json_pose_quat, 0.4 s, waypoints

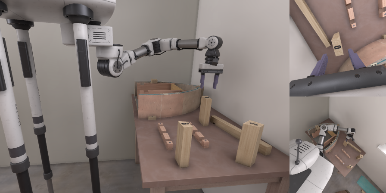R 735 -175 222, 0 0 -100, -93 36 0, 58. Base. Camera 110 -807 386, 36 89 -27, 93 -37 2
{"arm": {"position": [0.735, -0.175, 0.222], "rotation": [0.001, 0.566, -0.825, 0.000], "gripper": 0.058}, "base": [0.000, 0.000, 0.000]}

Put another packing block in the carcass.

{"arm": {"position": [0.735, -0.175, 0.147], "rotation": [0.001, 0.565, -0.825, 0.001]}}
